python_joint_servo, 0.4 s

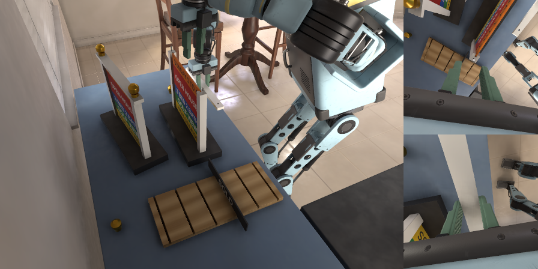R joints 120 22 -122 105 -87 61 -28, 433 -95 77, -2 0 -100, -95 -31 2, 29. L joints 143 39 -101 90 113 -99 -5, 502 224 405, 5 0 -100, -82 -57 -4, 33. Torso joints 458. Base. Camera 564 902 761, -9 -71 -70, -99 12 0
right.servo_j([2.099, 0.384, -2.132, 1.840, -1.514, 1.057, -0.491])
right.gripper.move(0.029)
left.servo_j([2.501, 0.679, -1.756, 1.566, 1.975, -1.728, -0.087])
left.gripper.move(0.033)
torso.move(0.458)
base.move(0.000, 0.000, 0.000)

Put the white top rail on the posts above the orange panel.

right.servo_j([2.257, 0.357, -2.015, 1.879, -1.339, 1.182, -0.508])
right.gripper.move(0.000)
left.servo_j([2.502, 0.679, -1.756, 1.566, 1.975, -1.728, -0.087])
